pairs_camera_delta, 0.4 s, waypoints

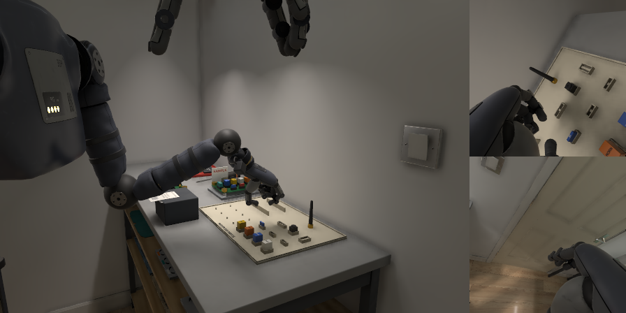R -9 -104 288, 0 98 22, 100 -2 6, 96, tips 15 -12 123, 21 106 124, 4 106 125, -13 107 122, -28 104 102. L 81 143 923, -2 91 41, -99 4 -14, 15, tips 17 -26 106, 17 -69 108, 6 -44 74, -10 -40 66, -21 -39 59. Base. Camera 414, 0 -98 -21

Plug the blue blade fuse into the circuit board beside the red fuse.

R: position x=+0 y=+0 z=+0 | L: position x=-2 y=+3 z=+1 rotation rx=-12.0 ry=-17.5 rz=-7.3 grip=+1 thumb thumb_x=+0 thumb_y=+0 thumb_z=+0 index index_x=+0 index_y=+0 index_z=+0 middle middle_x=+0 middle_y=+0 middle_z=+0 ring ring_x=+0 ring_y=+0 ring_z=+0 little little_x=+0 little_y=+0 little_z=+0 | base forward=+0 left=+0 turn_left=+0.0
